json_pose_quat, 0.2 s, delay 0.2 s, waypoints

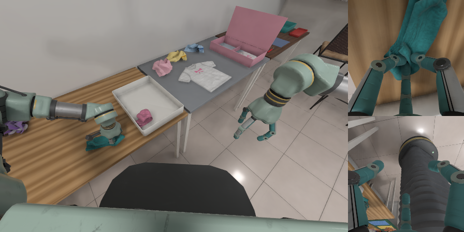R 377 -259 1000, -10 14 -98, -99 -6 10, 89, tips 0 -53 147, 46 26 146, -46 26 147. L 425 341 806, 8 23 -97, 30 92 24, 7, tips 0 19 147, 7 -4 146, -7 -4 145. Base. Head 3 52. Camera 101 3 1426, 62 3 -79, 5 -100 0
{"right": {"position": [0.377, -0.259, 1.000], "rotation": [0.016, -0.721, 0.687, 0.087], "gripper": 0.089, "thumb": [0.000, -0.053, 0.147], "index": [0.046, 0.026, 0.146], "middle": [-0.046, 0.026, 0.147]}, "left": {"position": [0.425, 0.341, 0.806], "rotation": [0.021, 0.157, 0.980, 0.120], "gripper": 0.007, "thumb": [0.000, 0.019, 0.147], "index": [0.007, -0.004, 0.146], "middle": [-0.007, -0.004, 0.145]}, "base": [0.000, 0.000, 0.000], "head": [0.049, 0.900]}

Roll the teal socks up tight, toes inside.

{"right": {"position": [0.378, -0.259, 0.999], "rotation": [0.015, -0.721, 0.687, 0.088], "gripper": 0.090, "index": [0.046, 0.027, 0.146], "middle": [-0.046, 0.027, 0.147]}, "left": {"position": [0.424, 0.342, 0.805], "rotation": [0.018, 0.156, 0.980, 0.118], "gripper": 0.018, "thumb": [0.000, 0.029, 0.147], "index": [0.010, -0.006, 0.147], "middle": [-0.010, -0.006, 0.147]}}
